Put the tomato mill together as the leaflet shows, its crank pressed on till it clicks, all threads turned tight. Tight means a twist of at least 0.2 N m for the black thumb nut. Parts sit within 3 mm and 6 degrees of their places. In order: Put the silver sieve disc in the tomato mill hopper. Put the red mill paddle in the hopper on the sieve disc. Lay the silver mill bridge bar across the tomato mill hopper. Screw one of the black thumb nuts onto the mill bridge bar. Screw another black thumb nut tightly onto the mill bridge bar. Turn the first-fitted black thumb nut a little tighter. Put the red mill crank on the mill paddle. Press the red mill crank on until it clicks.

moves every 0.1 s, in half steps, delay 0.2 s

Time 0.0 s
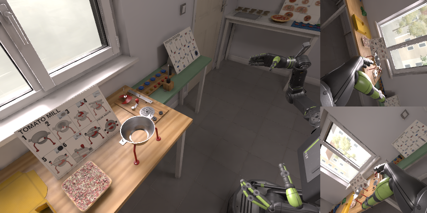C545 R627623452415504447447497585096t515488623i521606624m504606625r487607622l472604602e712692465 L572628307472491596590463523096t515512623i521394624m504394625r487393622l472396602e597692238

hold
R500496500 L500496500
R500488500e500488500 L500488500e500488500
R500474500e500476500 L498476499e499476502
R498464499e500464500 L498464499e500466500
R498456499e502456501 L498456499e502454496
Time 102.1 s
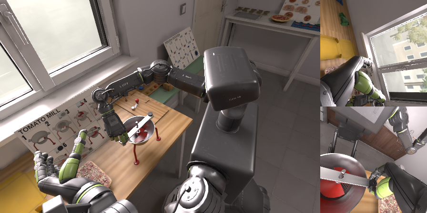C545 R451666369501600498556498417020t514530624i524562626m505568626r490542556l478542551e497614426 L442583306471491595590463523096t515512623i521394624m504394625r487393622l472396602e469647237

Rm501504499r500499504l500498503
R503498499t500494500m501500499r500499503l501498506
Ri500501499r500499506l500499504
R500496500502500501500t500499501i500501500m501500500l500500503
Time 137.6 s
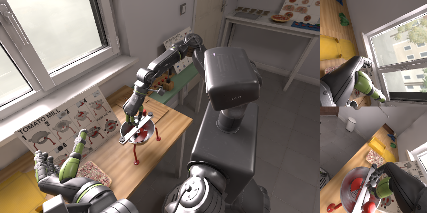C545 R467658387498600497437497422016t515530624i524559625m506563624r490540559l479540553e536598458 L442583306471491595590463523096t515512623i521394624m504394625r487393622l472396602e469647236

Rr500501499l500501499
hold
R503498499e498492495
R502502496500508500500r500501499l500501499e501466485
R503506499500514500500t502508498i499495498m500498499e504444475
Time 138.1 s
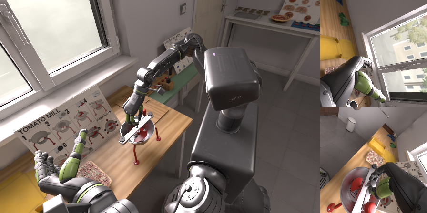C545 R467657387498600497437497422016t515530624i524559625m506563624r490542557l478541551e536597458 L442583306471491595590463523096t515512623i521394624m504394625r487393622l472396602e469647236

R504504502500510500500t501503500i500498500m500499500l501500500
Rt500499500i500501500m500501500r500499501l500499501
Rt500497500i500503500m500503500
Rt500495500i500505500m500505500
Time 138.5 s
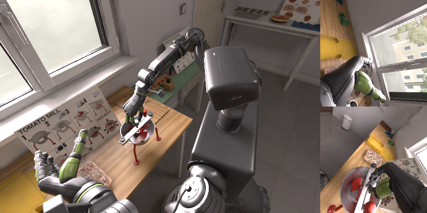C545 R467658387498600497432497427017t515529624i524560626m506564624r490542556l478542551e537590454 L442583305471491595590463523096t515512623i521394624m504394625r487393622l472396602e469647237

Rt500493500i500510500m500506501r500500503l500500501
Rt500493500i500508500m500503501r500499504l501498505
Rt500494500
R504494502t500496500r500499505l501499502
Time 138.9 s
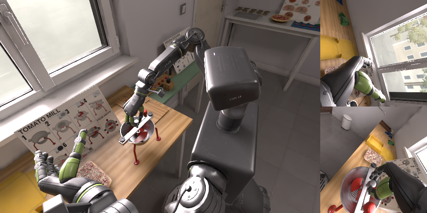C545 R467658387499600497432497427031t515523624i524569626m506570625r490541559l478540553e537590454 L442583306471491595590463523096t515512623i521394624m504394625r487393622l472396602e469647237

R504478502m500501500r500500504l500500502
R504460502501500503500t500501500
R505444507507496508500t500503500r500500502
R508436515514490516500t500496500i500507500m500507500l501500502
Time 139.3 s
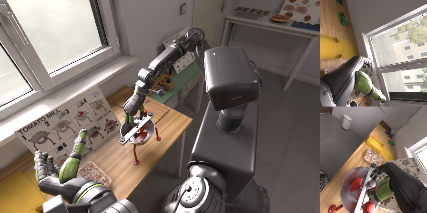C545 R467655387498600498432497426036t515520624i524571626m506570625r490540564l478539557e538589454 L442583306471491595590463523096t515512623i521394624m504394625r487393622l472396602e469647237

R513444531517488520500t500493500i500509500m500509500r500500501
R517458547518486522500
R515464555520486523500l500500501
R515466555518486522500
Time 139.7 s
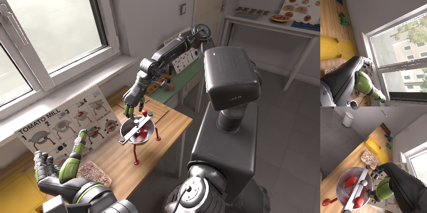C545 R468643394483598509439497421048t515515624i524579626m506579625r490540566l479539559e548586457 L442583305471491595590463523096t515512623i521394624m504394625r487393622l472396602e469647237

R515466546517488520500
R512466538516490517500
R509470527512492513500
R508476520506496505500
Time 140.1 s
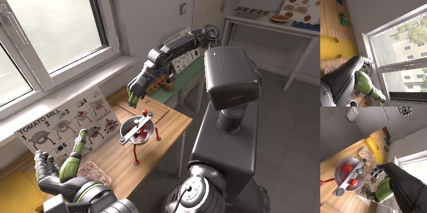C545 R470635404467592519447498415050t515514624i524580626m506580625r490540566l479539560e558589460 L442583306471491595590463523096t515512623i521394624m504394625r487393622l472396602e469647237

R505486512
hold
hold
hold
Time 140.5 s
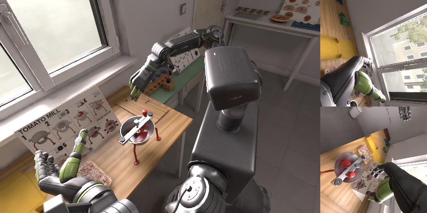C545 R471632407464591521449499414050t515514624i524580626m506580625r490540566l479539560e560590461 L442583306471491595590463523096t515512623i521394624m504394625r487393622l472396602e469647237

hold
hold
hold
hold
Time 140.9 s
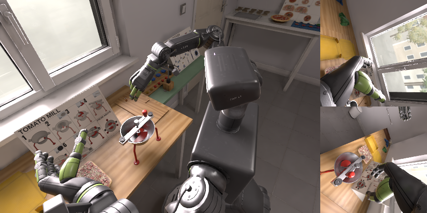C545 R470632407464591521449499414050t515514624i524580626m506580625r490540566l479539560e560590461 L442583306471491595590463523096t515512623i521394624m504394625r487393622l472396602e469647237

hold
hold
hold
hold
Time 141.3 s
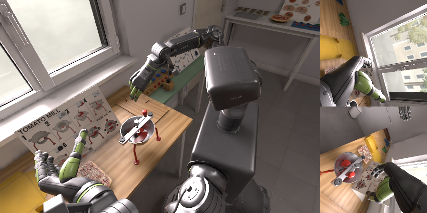C545 R470632407464591521449499414050t515514624i524580626m506580625r490540566l479539560e560590461 L442583306471491595590463523096t515512623i521394624m504394625r487393622l472396602e469647237

done
